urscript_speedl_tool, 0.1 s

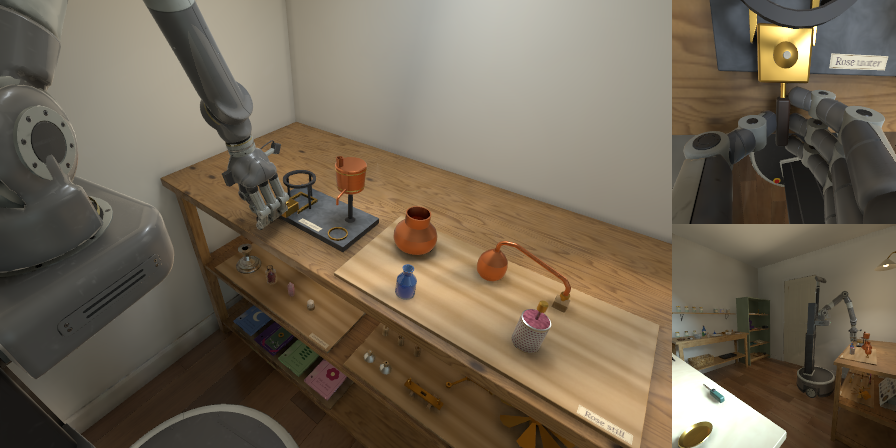R -185 520 739, 15 99 3, 75 -10 -65, 8, tips 0 -18 176, 30 13 178, 0 13 178, -30 13 178. Camera 572, -1 60 80, 100 1 0

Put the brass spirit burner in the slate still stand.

speedl(in_tool([0.106, -0.004, 0.016, 0.00, 0.00, 0.00]), a=5)
rq_move(255)
set_thumb([0.000, 0.000, 0.000])
set_index([0.000, 0.000, 0.000])
set_middle([0.000, 0.000, 0.000])
set_ring([0.000, 0.000, 0.000])
